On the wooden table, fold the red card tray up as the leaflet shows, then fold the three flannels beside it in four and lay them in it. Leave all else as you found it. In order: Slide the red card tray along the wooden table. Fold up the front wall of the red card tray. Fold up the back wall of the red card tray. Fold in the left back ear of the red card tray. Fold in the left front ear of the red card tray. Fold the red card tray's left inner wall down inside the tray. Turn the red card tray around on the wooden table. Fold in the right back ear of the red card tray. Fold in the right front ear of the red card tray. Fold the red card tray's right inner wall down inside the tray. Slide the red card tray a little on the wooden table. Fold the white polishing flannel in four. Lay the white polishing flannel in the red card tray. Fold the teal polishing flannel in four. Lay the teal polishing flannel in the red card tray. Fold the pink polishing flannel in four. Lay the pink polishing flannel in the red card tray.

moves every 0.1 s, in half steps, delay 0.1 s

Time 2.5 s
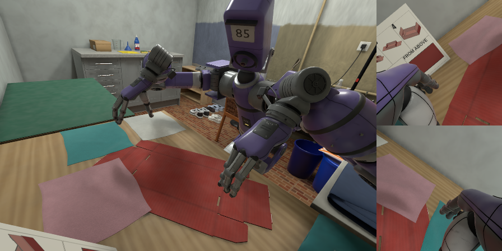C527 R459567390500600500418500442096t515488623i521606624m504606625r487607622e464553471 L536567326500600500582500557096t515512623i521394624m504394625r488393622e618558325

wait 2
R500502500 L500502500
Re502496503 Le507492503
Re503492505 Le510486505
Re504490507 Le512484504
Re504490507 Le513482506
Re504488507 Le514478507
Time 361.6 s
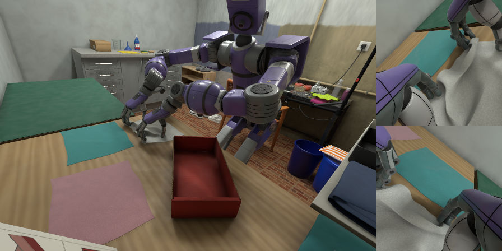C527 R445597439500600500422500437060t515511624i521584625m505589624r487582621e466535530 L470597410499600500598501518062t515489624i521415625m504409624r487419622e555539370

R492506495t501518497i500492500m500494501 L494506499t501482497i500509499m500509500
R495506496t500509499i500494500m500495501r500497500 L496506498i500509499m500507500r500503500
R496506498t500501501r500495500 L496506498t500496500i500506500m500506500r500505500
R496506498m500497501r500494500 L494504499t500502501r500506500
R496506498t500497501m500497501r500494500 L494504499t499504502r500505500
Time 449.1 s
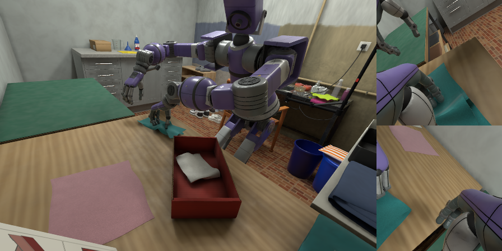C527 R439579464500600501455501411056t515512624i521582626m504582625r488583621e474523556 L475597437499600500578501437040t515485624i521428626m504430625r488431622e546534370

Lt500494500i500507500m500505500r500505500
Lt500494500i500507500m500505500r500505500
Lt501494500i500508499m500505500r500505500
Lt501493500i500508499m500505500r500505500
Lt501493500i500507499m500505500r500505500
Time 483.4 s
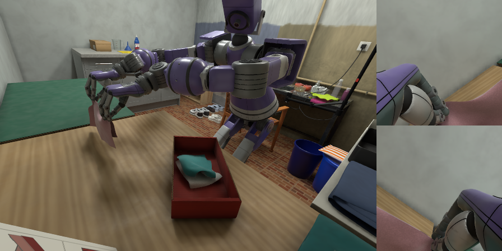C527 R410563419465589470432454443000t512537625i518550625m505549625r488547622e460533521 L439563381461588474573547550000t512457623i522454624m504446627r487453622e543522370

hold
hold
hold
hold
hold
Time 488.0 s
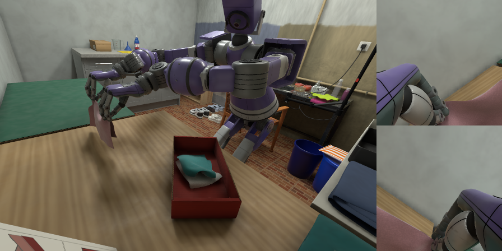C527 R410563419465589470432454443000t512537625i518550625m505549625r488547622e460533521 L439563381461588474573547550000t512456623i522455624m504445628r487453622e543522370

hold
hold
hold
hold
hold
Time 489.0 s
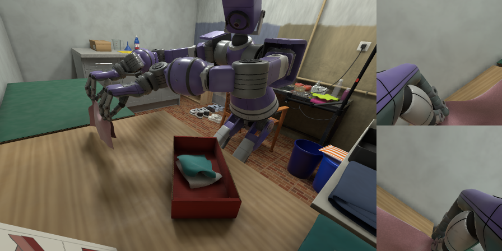C527 R410563419465589470432454443000t512537625i518550625m505549625r488547622e460533521 L439563381461588474573547550000t512456623i522455624m504445628r487453622e543522370

hold
hold
hold
hold
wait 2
R531518523502500499500e506500527 L531520523502500496500
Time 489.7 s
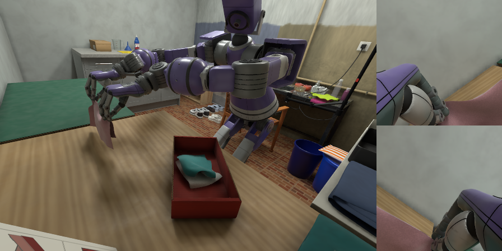C527 R410563419465589470432454443000t512537625i518550625m505549625r488547622e460533521 L439563381461588474573547550000t512456623i522455624m504445628r487453622e543522370

R563540545504500495500e512506547 L562540543503500493500
R573546553506500494500 L574546552505500492500
R568544549507500493500 L569544548506500491500
R544528531513500484500 L545530528511500483500
R517510511518500476500 L517512511517500475500e496482501
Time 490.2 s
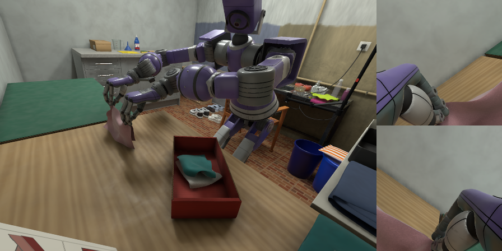C527 R425572429468591473431458441000t512537625i518550625m505549625r488547622e463535532 L454572391465591477575541551000t512456623i522455624m504445628r487453622e547527367

R504500499521500474500 L504502502519500471500
R503500501523500473500 L502498503519500471500
R504500502523500473500 L504498502520500472500
R504500502520500472500e488472467 L504500502520500472500
R504498502520500472500 L503502501519500471500
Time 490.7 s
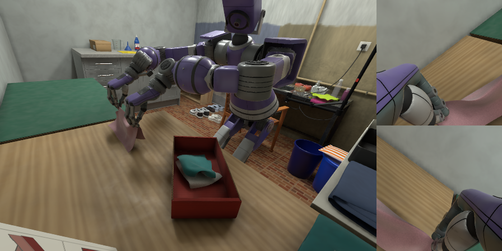C527 R428574431491599492424488436000t512537625i518550625m505549625r488547622e460530527 L457574394489599494582512556000t512456623i522455624m504445628r487453622e546522368

R504500502521500474500 L503500501519500471500
R504502502521500474500 L504502502519500474500
R503500501521500474500 L504502502519500474500
R504502502521500474500 L502502503519500474500
R504502502518500476500 L504502502518500476500e476494518
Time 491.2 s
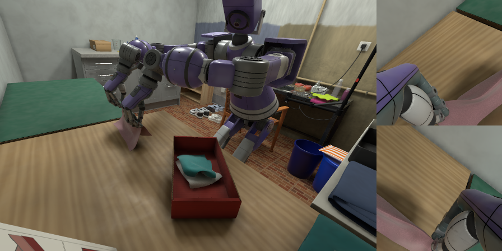C527 R430574433516598512425520437000t512537625i518550625m505549625r488547622e458525516 L459574395516598512581480555000t512456623i522455624m504445628r487453622e541521371

R501500502510500486500 L503502501512500485500
hold
hold
L500500500
hold
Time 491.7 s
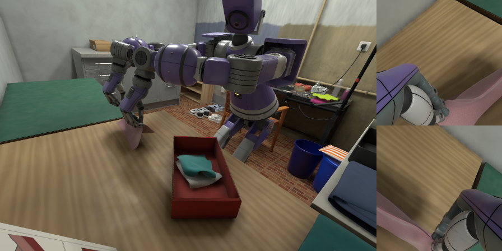C527 R431574433527594520428534439000t512537625i518550625m505549625r488547622e457524511 L460574396527594521578466552000t512456623i522455624m504445628r487453622e538520374

R500500500502500499500
hold
hold
hold
hold
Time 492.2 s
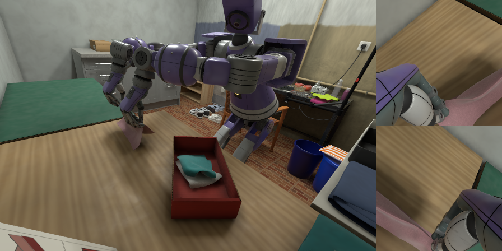C527 R431574433528594521428535440000t512537625i518550625m505549625r488547622e457524511 L460574396527594521578466553000t512456623i522455624m504445628r487453622e538520374

hold
hold
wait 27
R508508505504500495500 L509508506504500495500
R517514511508500490500 L515514512508500490500
R518516512508500487500 L518516512508500487500
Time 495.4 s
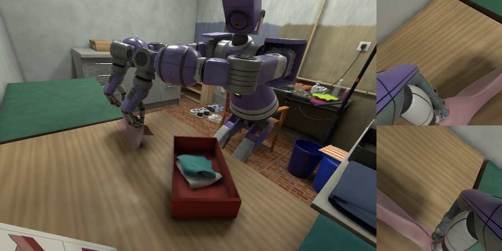C527 R433575434530593523429538440000t512537625i518550625m505549625r488547622e457524510 L461575397529593523577463552000t512456622i522455624m504445628r487453622e538520374

R518516512508500487500 L518516512510498486500
R518516512508502487500 L518516512511498488500
R518516512508502487500 L518516512510500489500
R513518508 L513518508
R508520505 L506518506
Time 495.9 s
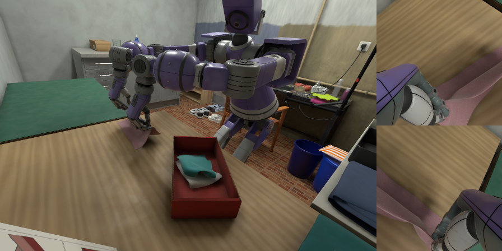C527 R438579438541587529434550444000t512537625i518550625m505549625r488547622e458526509 L467580400539587531572450549000t512456622i522455624m504445628r487453622e538524374

R505520504 L505520504
R505518504 L507520503
R505518504 L507520503
R502518503 L504516502
R501512502 L501510502
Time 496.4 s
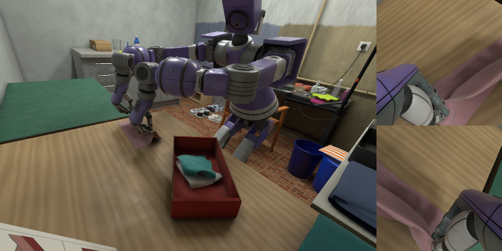C527 R439585439541587529434550444000t512537625i518550625m505549625r488547622e458529511 L468585401539587531572450549000t512456622i521455624m504445628r487453622e539527374

hold
hold
hold
hold
R500500500
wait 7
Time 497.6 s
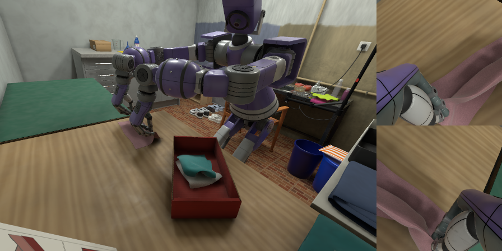C527 R439586439541587529434550444000t512537625i518550625m505549625r488547622e458529511 L468586402539587531572450549000t511456622i521456624m504445628r487453622e539527374

hold
hold
hold
hold
hold
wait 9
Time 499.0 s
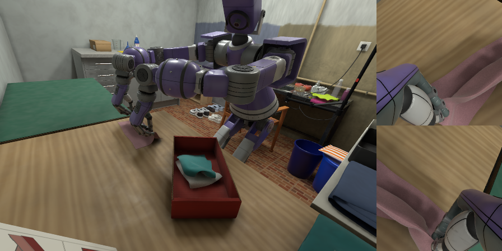C527 R439586439541587529434550444000t512537625i518550625m505549625r488547622e458529511 L468586402539587531572450549000t511456622i521456623m504445628r487453622e539527374

hold
hold
hold
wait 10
R500498500 L501498502
R501484502499500503500 L503484501498500501500
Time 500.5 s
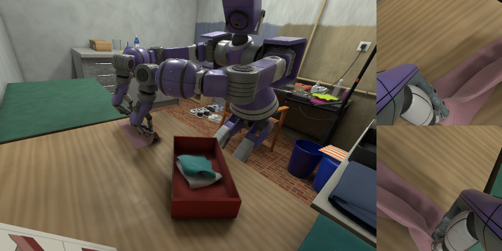C527 R439586439541587529434550444000t512537625i518550625m505549625r488547622e458529511 L468586402539587531572450549000t511456622i521456623m504445628r487453622e539527374

R504468502498500504500e498480511 L503468501498500504500
R505462504498500504500 L504462502498500504500
R505462504498500504500 L507460503498500504500e506474491
R503462505495500503500 L507462503496500505500
R504462502495500503500 L504462502496500505500
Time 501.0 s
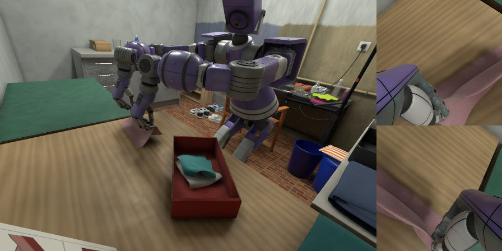C527 R440578440538588528432547443000t512537625i518550625m505549625r488547622e458525514 L469578402537588529573453550000t511456622i521456623m504445628r487453622e540523372

R505460504496500505500 L505462504498500504500
R505466504 L505466504498500504500
R509486506503500498500 L509484506502500499500
R514504510506500494500 L514504510505500492500
R518514512506500491500 L517516511505500490500
